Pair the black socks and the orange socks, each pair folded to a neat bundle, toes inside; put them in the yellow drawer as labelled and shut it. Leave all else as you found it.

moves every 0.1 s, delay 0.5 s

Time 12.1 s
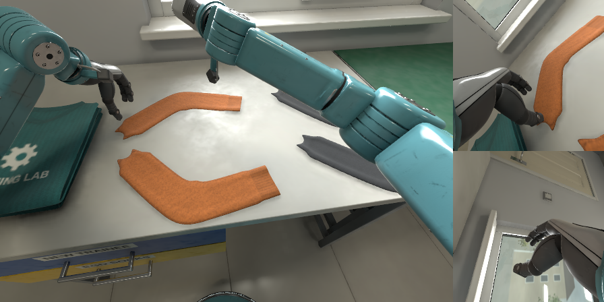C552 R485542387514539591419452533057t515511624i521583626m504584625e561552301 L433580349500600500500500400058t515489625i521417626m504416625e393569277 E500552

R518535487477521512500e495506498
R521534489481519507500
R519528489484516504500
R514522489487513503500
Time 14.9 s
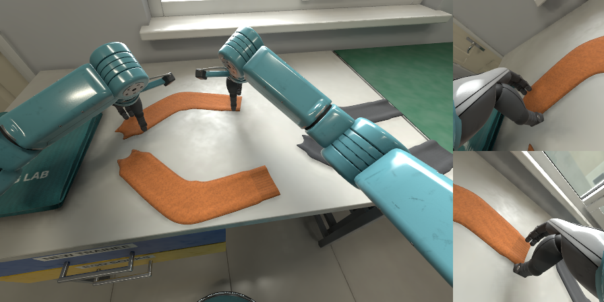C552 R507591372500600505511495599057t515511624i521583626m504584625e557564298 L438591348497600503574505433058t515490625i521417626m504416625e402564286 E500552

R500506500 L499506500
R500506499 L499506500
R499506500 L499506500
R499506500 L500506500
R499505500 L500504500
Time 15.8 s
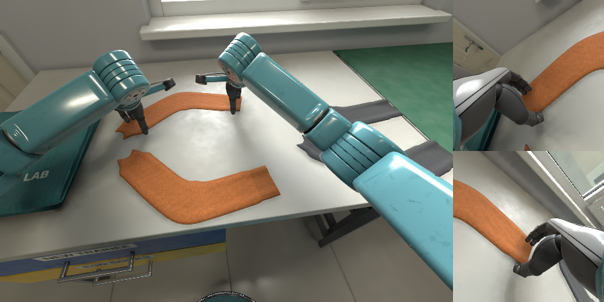C552 R506594372500600504511496599057t515511624i521583626m504584625e557566297 L437595347497600503574504432058t515490625i521417626m504416625e401565285 E500552

R500500500t500499500 L500500500
hold
hold
hold
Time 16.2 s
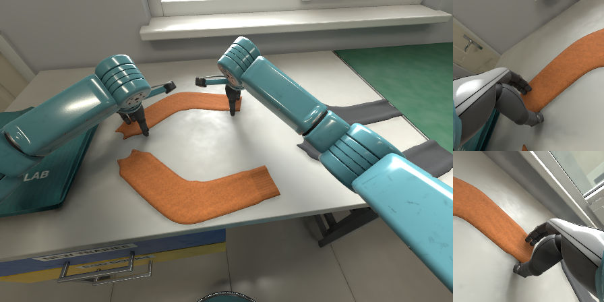C552 R506596372500600505511495599057t515511624i521583626m504584625e556566297 L437596348497600503574504432058t515490624i521417626m504416625e401566285 E500552

hold
hold
R501501500t500505500i500495500m500495500 L500501500t500495500i500505500m500505500
R501502500500499500500 L500502500500500501500
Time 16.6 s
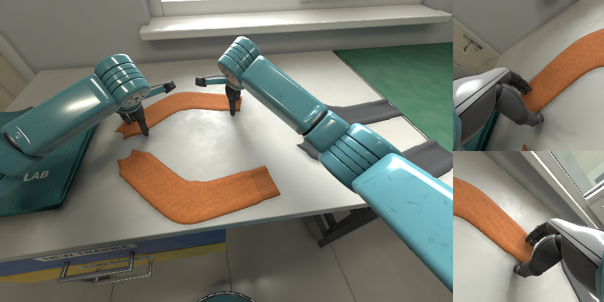C552 R506596372500600504511496599057t515511624i521583626m504584625e556566297 L437596347497600503574504432058t515490624i521417626m504416625e401566285 E500552

R501502501t500505500i500495500m500495500 Lt500495500i500505500m500505500
Rt500504500i500495500m500495500 Lt500495500i500505500m500505500
Rt500504500i500494500m500495500 Li500506500m500505500
Rt500504500i500494500m500495500 Li500506500m500505500
Rt500505500i500494500m500495500 Lt500495500i500506500m500505500
Rt500505500i500494500m500495500 Lt500495500i500506500m500505500
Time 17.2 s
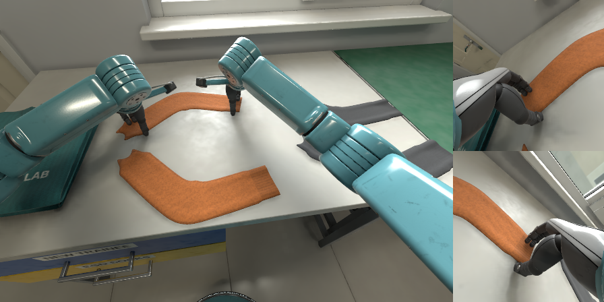C552 R506596372500600504510496599051t515513624i521579626m504580625e557567297 L437596348497600503574505432052t515488625i521421626m504421625e401566285 E500552

Rt500505500i500494500m500495500 Lt500495500i500506500m500505500
Rt500505500i500493500m500495500 Lt500494500i500506500m500505500
Rt500506500i500493500m500495500 Lt500494500i500507500m500505500
Rt500506500i500493500m500495500 Lt500494500i500507500m500505500
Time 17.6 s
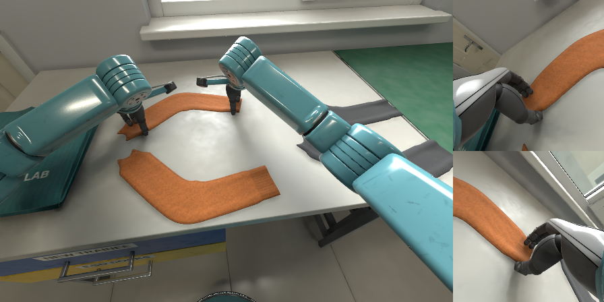C552 R507596372500600504510496599042t515515625i521572626m504573625e557567297 L437596348497600503574505432043t515485625i521428626m504427625e401566285 E500552

Rt500506500i500493500m500495500 Lt500493500i500507500m500505500
Rt500506500i500493500m500495500 Lt500493500i500507500m500505500
Rt500507500i500492500m500495500 Lt500492499i500507499m500505500
Rt500507500i500492499m500495500 Lt500492499i500508499m500505500
